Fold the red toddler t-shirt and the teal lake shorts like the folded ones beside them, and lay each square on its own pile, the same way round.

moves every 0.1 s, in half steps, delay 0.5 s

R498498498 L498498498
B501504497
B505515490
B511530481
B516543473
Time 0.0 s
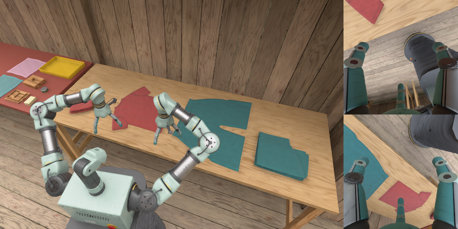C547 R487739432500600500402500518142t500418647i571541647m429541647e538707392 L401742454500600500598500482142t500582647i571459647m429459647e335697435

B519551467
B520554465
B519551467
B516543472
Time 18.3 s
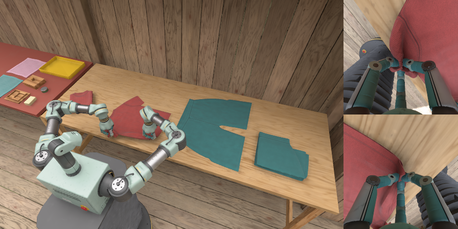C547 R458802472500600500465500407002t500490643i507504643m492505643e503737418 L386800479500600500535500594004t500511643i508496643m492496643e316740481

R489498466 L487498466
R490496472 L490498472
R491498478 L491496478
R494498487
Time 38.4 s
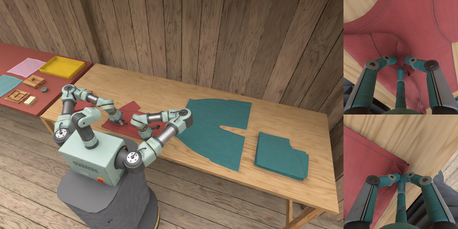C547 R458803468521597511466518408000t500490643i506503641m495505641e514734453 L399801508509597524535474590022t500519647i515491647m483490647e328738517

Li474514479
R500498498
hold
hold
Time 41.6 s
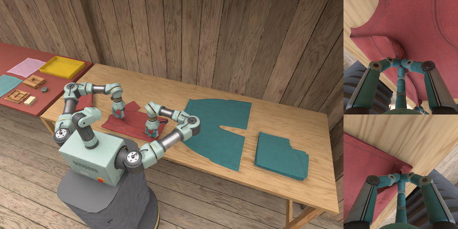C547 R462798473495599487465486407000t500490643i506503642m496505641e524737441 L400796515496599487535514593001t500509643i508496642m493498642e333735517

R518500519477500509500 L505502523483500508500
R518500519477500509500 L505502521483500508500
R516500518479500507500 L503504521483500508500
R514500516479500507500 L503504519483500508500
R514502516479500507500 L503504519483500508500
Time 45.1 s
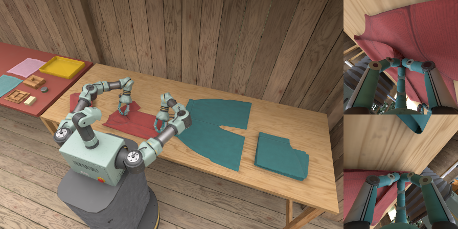C547 R473804485478578441472437428005t500487644i508504643m492505643e511740456 L403803529480583448529556578007t500513645i510495644m490496644e359738518

R499484504508500497500t500499500 L501484504507500497500
R501478510511500495500 L503478508511500495500
R502472514513500494500i501501500 L504474513513500496500
R503470521515500494500 L505472519515500496500
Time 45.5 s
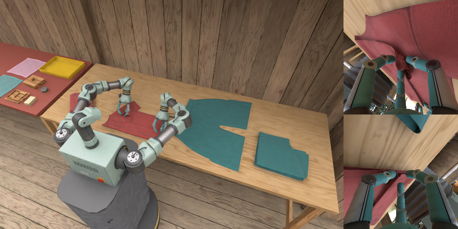C547 R473803485478579443472439426028t500478647i519511647m481511646e512739455 L403802529481584449530554579030t500523647i520489647m480489647e358738518

R505472523515500494500 L508472525515500494500
R504478527515500494500 L510478530515500494500
R504484529517500494500 L512484532515500494500
R505490533519500493500 L513490536517498494500
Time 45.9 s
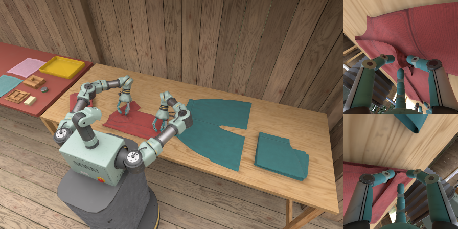C547 R473801487480582447471443423032t500476647i520512647m479512646e513737454 L404800531482586453531550581032t500524647i521488647m479488647e357736518

R509494538522500491500 L514494540521496493500
R510496542524500489500 L517496549523494491500
R510496546526500490500 L519498553523494491500
R511496548526500490500 L520498557523496491500
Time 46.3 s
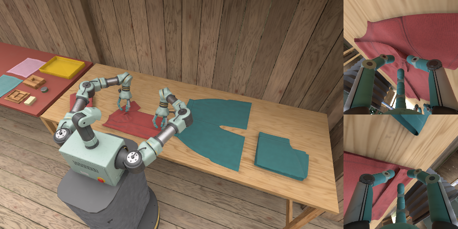C547 R474796491483587455469451418032t500476647i521512647m479512646e513733454 L405796536485591461532542585032t500524647i521488647m479488647e357732518

R511498548525500492500 L522498558523496491500
R510498546523500491500 L520498555525494492500
R508498542523500491500 L519498551523494493500
R507502535522500491500 L516502543519494495500
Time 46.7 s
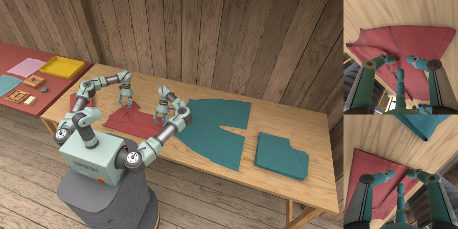C547 R476795499487593466467464413032t500476647i521512647m479512646e512732454 L409795544490596472532530590032t500524647i521488647m479488647e358731518

R506506531519500493500 L515508538515492496500
R506514527515500494500 L512514532510492497500
R504516525513500494500 L510520526508492497500
R504516517511500495500 L507518519507494497500
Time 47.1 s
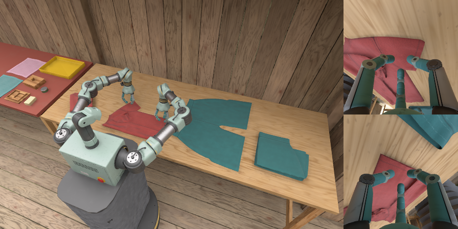C547 R478795509493598482465480408032t500476647i521512647m479512646e511731455 L413795556495599486530514594032t500524647i521488647m479488647e362732517

R500512512508500497500 L504514513507494497500
R499506504506500499500 L501508506
L498502500
hold
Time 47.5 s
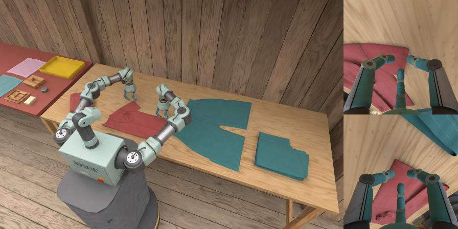C547 R480797516498600494464493407032t500476647i521512647m479512646e511732455 L416797564498600496526504597032t500524647i521488647m479488647e366734517

hold
hold
hold
L497496495
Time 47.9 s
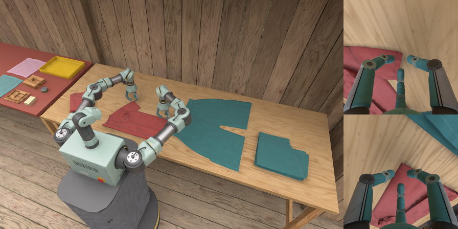C547 R480800519500600499464499407032t500476647i521512647m479512646e511734456 L417800568500600500522500597032t500524647i521488647m479488647e368737516

hold
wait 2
R492494483t500501500i499499500 L493490479500502500500
R485492465t500504499i495497498m505497499 L485482462500504500500
R477488448t500501500i499499500m500499500 L478476442500506500500
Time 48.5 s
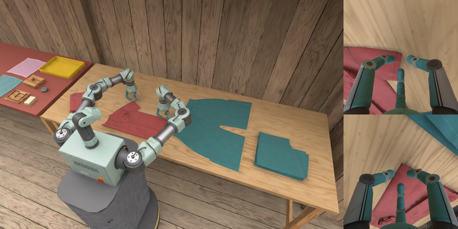C547 R480800519500600500464500407032t500476647i521512647m479512646e512734455 L417800568500600500522500598032t500524647i521488647m479488647e368737516

R473488437m500499500 L473474432500508500500
R471488433 L474478426500508500500
R471492433 L474484426498508500500
R473496434 L474492428498508500500e449504503
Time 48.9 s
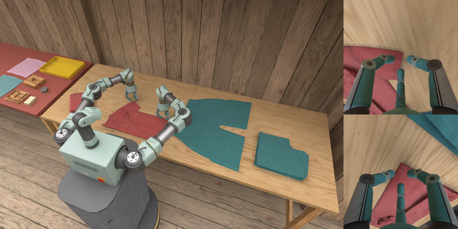C547 R480800517500600500464500407032t500476647i521512647m479512646e512734455 L417799566500600500523500597032t500524647i521488647m479488647e367736517

R473498434 L474496428498508500500
R473500432 L474500426498508500500
R473500434 L476500428500508500500
R476502440 L477500434500506500500
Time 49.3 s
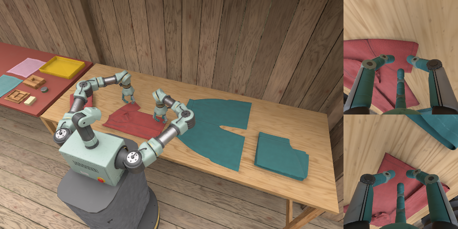C547 R475798506500600500464500407029t500477646i520511647m480511646e516733450 L412795554500600501527499596032t500524647i521488647m479488647e353732518

R481502451 L482502445500506500500
R488502468 L489502466
hold
hold
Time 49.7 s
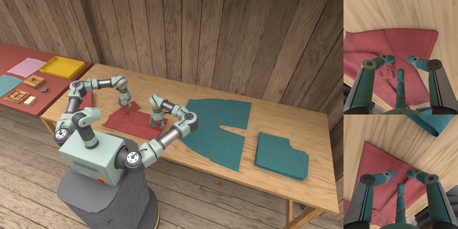C547 R470798494500600500464500407029t500477646i520511647m480511646e520733446 L408795541500600500532500595032t500524647i521488647m479488647e342732518

hold
hold
hold
hold
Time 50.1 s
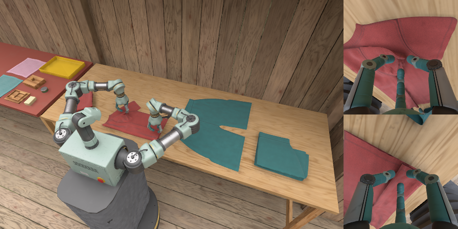C547 R467799486500600500464500407029t500477646i520511647m480511646e523734443 L405796532500600501535499594032t500524647i521488647m479488647e336732518

hold
L500498500
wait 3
R498504498498498500500 L500504498496500501500
R500510500496498499500 L502514498493500503500
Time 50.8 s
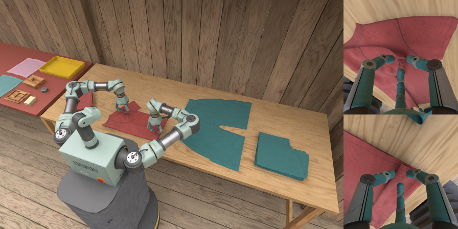C547 R467799486500600500464500407029t500477646i520511647m480511646e523734443 L405796532500600500535500594032t500524647i521488647m479488647e336732518

R500514502494500501500 L504520499492500503500
R500514502493500503500 L504524499492500503500
R500516502493500503500 L504524499490500503500
R500516500493500503500 L506522499489500505500
R500516500494500501500 L506520501491500505500
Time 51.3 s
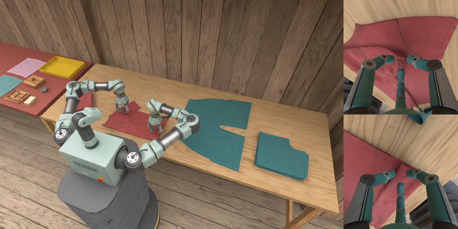C547 R467799486500600500464500407029t500477646i520511647m480511646e523735443 L405796532500600500535500594032t500524647i521488647m479488647e337732518

R500512500496500501500 L504520499493500503500
R498508500 L500514498496500501500
hold
R498498498
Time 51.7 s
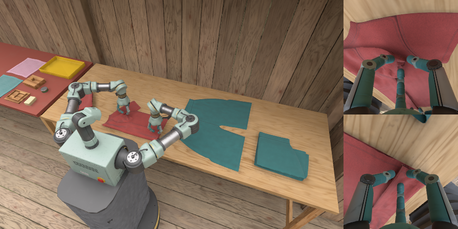C547 R467802487499600495465495407029t500477646i520511647m480511646e522736444 L406801532498600494535507593032t500524647i521488647m479488647e340735518

Ri499500500m500501500 Lt500499500i498501500m501501500
Rt500505498i493496497m507497498 Lt500496499i494503498m506503498
Rt500511496i486492493m513493494 Lt500492497i489506495m511506495
Rt500514494i482490490m517490491 Lt500491497i488507495m512507495
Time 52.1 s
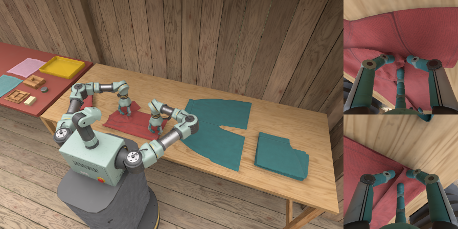C547 R468805487497600492465492407029t500477646i520511647m480511646e521738445 L407805532496599489535512593032t500524647i521488647m479488647e343737519

Rt500513494i484491491m516491491 Lt500492497i490506495m510506495
Rt500509496i489494494m511494494 L500496498t500492497i491505496m509505496
Rt500509496i491494495m509494495 Lt500492497i492505496m508505496
Lt500493497i492505496m508505496
Rt500512494i487492492m513492492 Lt500492497i489506494m511506494
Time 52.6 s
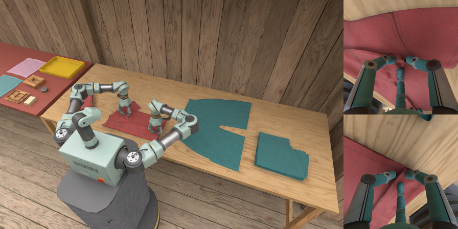C547 R467805487497600492465492407019t500482645i514508644m485509644e521738445 L407805532496599488535512593023t500521646i516490645m484491645e343738519

Rt500515492i485490489m516491489 Lt500490495i486507491m514507491
Rt500518490i482489486m519489486 Lt500487493i482509488m517509488
Rt500520488i479487483m521487483 Lt500483490i478512484m522512484
Rt500520488m522487482 Lt500482489i477513482m523512482
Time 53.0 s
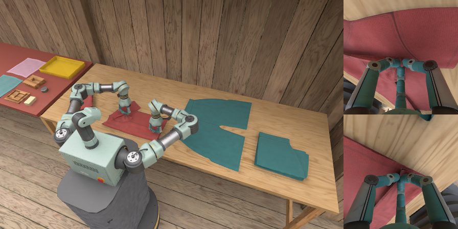C547 R467805487497600492465492407001t500489643i505504640m494504641e521738445 L407805532496599488535512593003t500511642i508496642m492496642e343737519

Rt500520487i478486482 Lt500481488i476513480m524513480
Rt500521487 Lt500480488i475514480m525514480
hold
Rm523486481
Ri478486481 Lt500480487i475514479m525514479
Li474514479
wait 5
R499492496496500501500 L497484493498500500500
R497486493 L494470489496500501500
R497478493493500503500 L492456487496500501500
R495476491493500503500 L490452482496500501500
R495474491492500503500 L490450482496500501500
R495476491492500503500 L490448482493500503500
R495476491492500503500 L490448482493500503500
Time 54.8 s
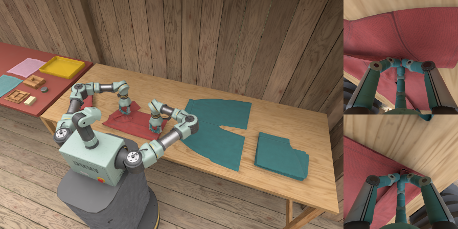C547 R467805487497600492465491407000t500489643i505504641m494504642e521738445 L407804532495599488535513593002t500510643i507496643m493496643e343737519

R497476492491500505500 L492448483493502503500
R497476492492500503500 L492452483
R497480492493500503500 L492460485496500501500
R497486493 L494474489
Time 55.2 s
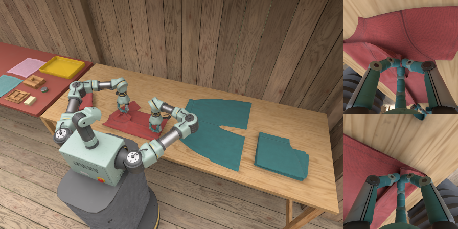C547 R467801485495599487465486407000t500489643i505504641m494504642e521736445 L406796530495599485535516592002t500510643i507496643m493496643e341732518

hold
hold
hold
hold
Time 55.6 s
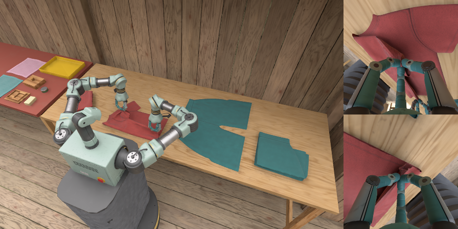C547 R466797484493598482465480408000t500489643i504504641m494504642e520734446 L404787527493598482535520592002t500510643i507496643m493496643e341726517

hold
hold
hold
hold
hold
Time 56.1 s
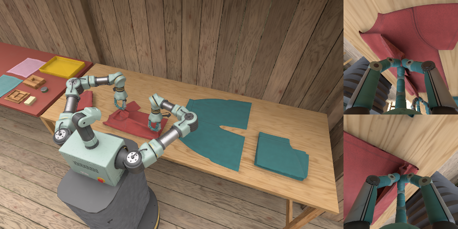C547 R466796484492598480466479408000t500489643i504504641m494504642e520733446 L404784526493598481535521591002t500510643i507496643m493496643e340725517

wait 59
R499494496498500500500 L497488493498500500500
R497488492 L494478487498500502500
R496480487496502501500 L489466478496500501500
R494476483496502501500 L486462470496500501500
R493474481493500503500 L483458463493500503500
R491474478493500503500 L480456459492500503500
R492478475493500503500 L480458455492500503500
R492480475493500503500 L479462452492500503500
R490482472492500503500 L479468450493500503500
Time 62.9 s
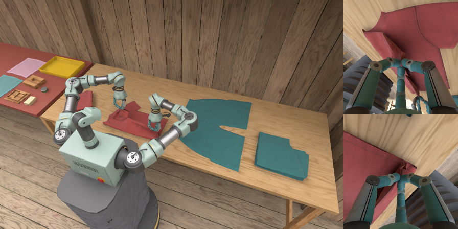C547 R466794482492597479465477409000t500489643i504504641m494504642e520732445 L403781524492597479535522591002t500510643i507496643m493496643e340723516

R490484470492500503500 L477472450493500503500
R488488468492500503500 L477474446492500503500
R487488466492500503500 L476476444492500503500
R487490466492500503500 L474480442492500503500
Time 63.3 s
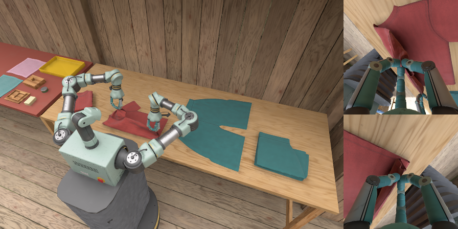C547 R465790479490596475465473410000t500489643i504504641m494504642e521731444 L400774517491596475534527590002t500510643i507496643m493496643e336719515

R487492466492500503500 L476484442492502503500
R487496464493500503500 L476490442492500503500
R487500464493500503500 L478494444492500503500
R487504464493500503500 L477500446493500503500
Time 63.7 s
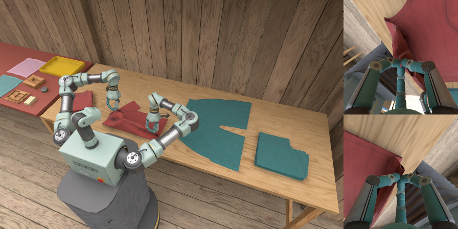C547 R463787474489595470466468411000t500489643i504504641m494504642e521730444 L396769508489595471534531589002t500510643i507496643m493496643e333717514

R487508464493500503500 L479504448493500503500
R487512466 L479508450493500503500
R489516466496500501500 L480510455493500503500
R490520470494500501500 L484514459493500503500
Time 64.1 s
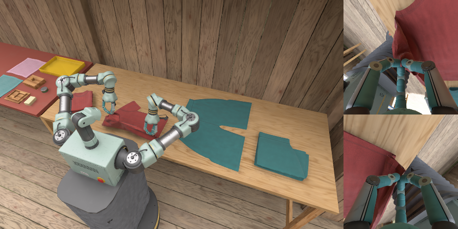C547 R460786467487593466467463413000t500489643i504504641m494504642e522731443 L391766497487593466533536587002t500510643i507496643m493496643e329717513

R490522472493500503500 L487520466
R491524478 L490526472496500501500
R493524481496500501500 L493528479496500501500
R494520485 L494526485496500501500
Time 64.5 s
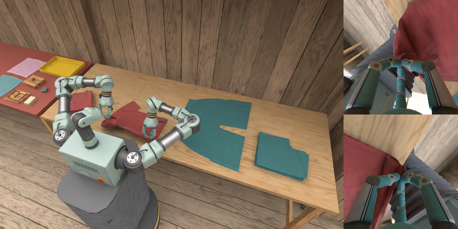C547 R458788461485591462467460415000t500489643i504504641m494504642e523734442 L387767488486591462532541585002t500510643i507496643m493496643e326720513

R495518489496500501500 L495520489
L497512493498500500500
hold
hold
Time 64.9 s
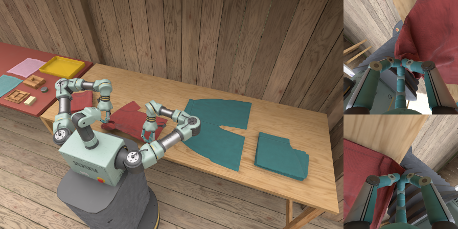C547 R456792456484590459468456416000t500489643i504504641m494504642e524738441 L385770481484590459532544584002t500510643i507496643m493496643e325724514

hold
hold
hold
R500498502 L501498504
